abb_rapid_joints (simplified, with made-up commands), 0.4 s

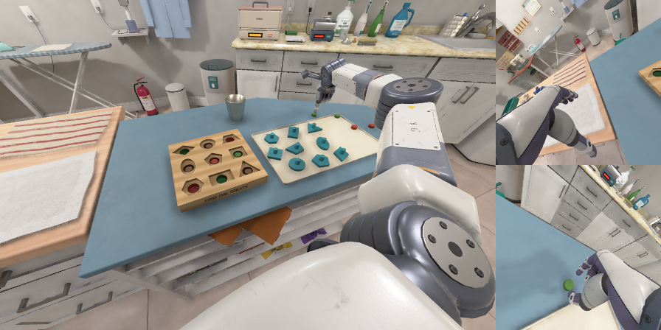R joints 105 65 -118 45 -98 53 -141, 587 -743 989, 0 0 -100, 60 -80 0, 22, tips 15 21 124, 15 73 126, 7 43 74, -10 40 66, -22 39 59. L joints 131 51 -95 104 -88 88 -127, 524 218 1253, 0 0 -100, -100 0 0, 96, tips 15 12 123, 21 -106 124, 4 -106 125, -13 -107 122, -28 -104 102. Torso joints 681. Base. Camera 118 -43 1393, 58 -37 -73, -53 -84 0
T_ROB_R: MoveAbsJ [104.6,65.1,-118.1,44.6,-97.6,53.4,-141.1], v10, fine, tool0;
T_ROB_R: g_MoveTo 21.8;
T_ROB_R: Set_thumb [14.7,21.1,124.2];
T_ROB_R: Set_index [15.1,72.7,125.7];
T_ROB_R: Set_middle [6.6,43.1,73.7];
T_ROB_R: Set_ring [-10.3,40.2,66.1];
T_ROB_R: Set_little [-21.7,39.3,59.4];
T_ROB_L: MoveAbsJ [131.3,50.8,-95.1,103.8,-87.8,87.6,-127.2], v10, fine, tool0;
T_ROB_L: g_MoveTo 96.0;
T_ROB_L: Set_thumb [15.0,12.0,123.1];
T_ROB_L: Set_index [21.1,-105.6,124.2];
T_ROB_L: Set_middle [4.0,-106.2,125.3];
T_ROB_L: Set_ring [-12.6,-106.9,121.5];
T_ROB_L: Set_little [-28.2,-104.4,102.2];
Set_torso [681.3];
Set_base [0.0,0.0,0.0];

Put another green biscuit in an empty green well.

T_ROB_R: MoveAbsJ [103.5,64.9,-118.0,44.1,-97.3,52.5,-140.8], v20, fine, tool0;
T_ROB_R: g_MoveTo 22.0;
T_ROB_R: Set_thumb [14.8,20.8,124.2];
T_ROB_R: Set_index [15.1,73.1,125.6];
T_ROB_R: Set_middle [6.5,43.5,73.0];
T_ROB_R: Set_ring [-9.9,40.3,65.7];
T_ROB_R: Set_little [-21.3,39.4,58.8];
T_ROB_L: MoveAbsJ [131.2,50.8,-95.1,103.7,-87.8,87.6,-127.2], v10, fine, tool0;
